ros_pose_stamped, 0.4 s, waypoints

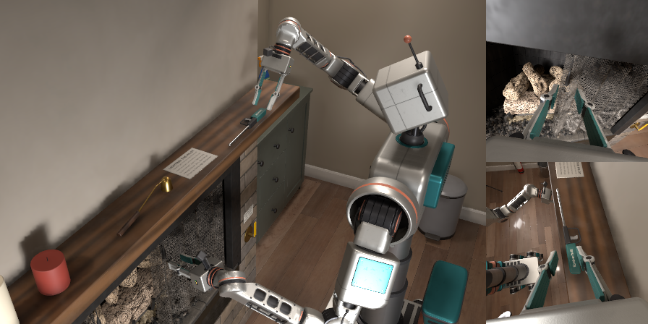R 562 29 1427, 12 50 -86, 99 2 14, 44. L 636 505 1023, 93 -25 -28, -26 -97 0, 40. Camera -143 1505 2221, 40 -74 -54, -88 -47 0
right_pose: {position: {x: 0.5619, y: 0.0293, z: 1.4266}, orientation: {x: -0.662, y: -0.700, z: -0.231, w: 0.135}}
right_gripper: {position: 0.0441}
left_pose: {position: {x: 0.6361, y: 0.5047, z: 1.0227}, orientation: {x: 0.793, y: -0.106, z: 0.595, w: 0.079}}
left_gripper: {position: 0.0400}

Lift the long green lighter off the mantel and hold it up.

right_pose: {position: {x: 0.5756, y: 0.0100, z: 1.4004}, orientation: {x: -0.662, y: -0.700, z: -0.231, w: 0.135}}
left_pose: {position: {x: 0.6363, y: 0.5049, z: 1.0230}, orientation: {x: 0.793, y: -0.106, z: 0.594, w: 0.079}}
